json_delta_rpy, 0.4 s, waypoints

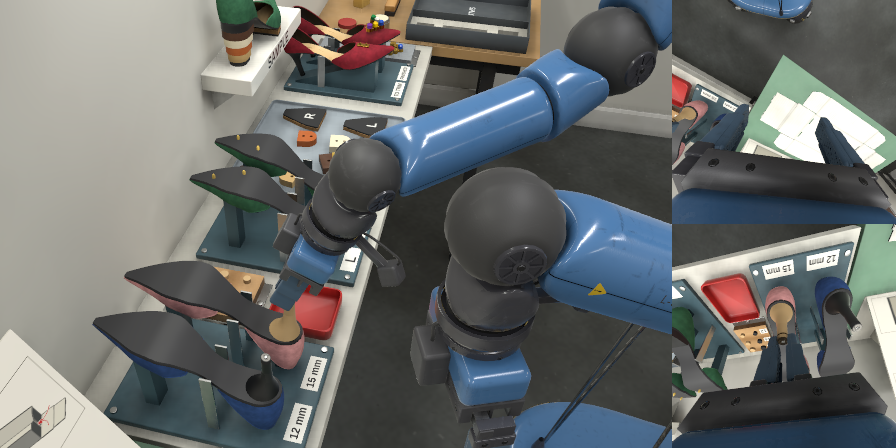R 659 -87 148, 38 -16 -91, 38 93 0, 13. L 532 184 260, 0 0 -100, 0 100 0, 94. Camera 691 477 761, -12 -74 -66, -99 15 1

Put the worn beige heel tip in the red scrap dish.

{"right": {"position": {"x": -6.9, "y": -21.0, "z": 61.8}, "rotation": {"roll": -0.1, "pitch": -0.6, "yaw": 0.0}, "grip": 0.00}, "left": {"position": {"x": -3.2, "y": -0.2, "z": 1.7}, "rotation": {"roll": 0.0, "pitch": -0.2, "yaw": 0.0}}}
